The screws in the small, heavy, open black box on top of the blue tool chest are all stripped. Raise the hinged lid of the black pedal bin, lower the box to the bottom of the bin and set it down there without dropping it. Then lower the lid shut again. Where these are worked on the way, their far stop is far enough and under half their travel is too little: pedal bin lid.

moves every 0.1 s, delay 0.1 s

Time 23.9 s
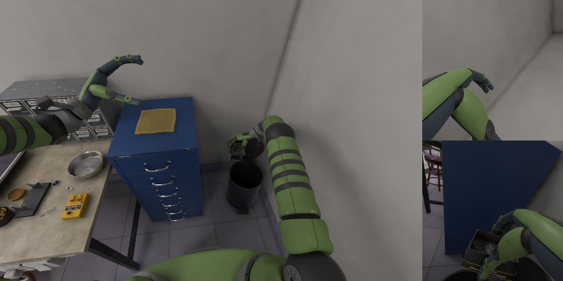C547 R549719426487598483404492528071t515503647i523588644m506589644e564611357 L454559360599496514514542410118t515527641i523390644m506390644e405527249

R534548488508492481500t502524502i499479498m500488499
R531551490507493482500
R522557493505495486500e494537501
R513562496e499552497
R505560498e504562495
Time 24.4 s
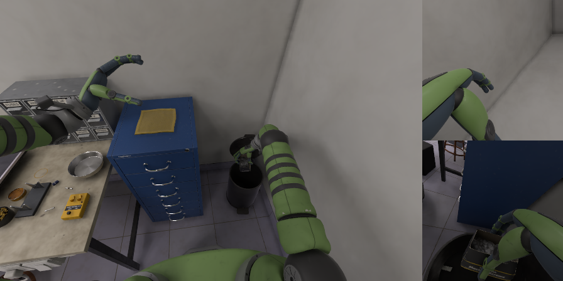C547 R563742422512599491403513518071t515503647i523588644m506589645e562620357 L454559360599496514514542410118t515527641i523390644m506390644e405527249

R502554499
R500541499
R499528500501500500500
R499515500
hold
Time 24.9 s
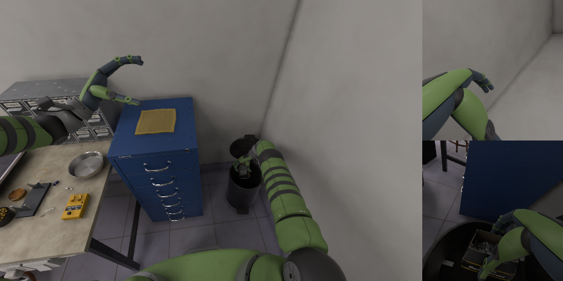C547 R564762422513599492403515517071t515503647i523589644m506589645e565644354 L454560360599496514514542410118t515527641i523390644m506390644e405528249

hold
R500498499501500500500
hold
hold
hold
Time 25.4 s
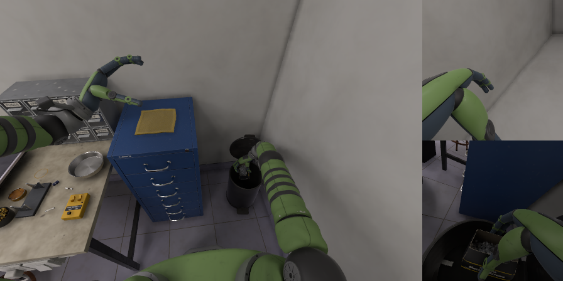C547 R563764422514599493403515518071t515503647i523589644m506589645e565646353 L454560360599496514514542410118t515527641i523390644m506390644e405528249

L500500499
R500500500e499504500 L500503498e500504502
R500505500e499508500 L500507498e500508501
R500510500e500514500 L501512498e500514501
R500515500e500518500 L500516499e500519501
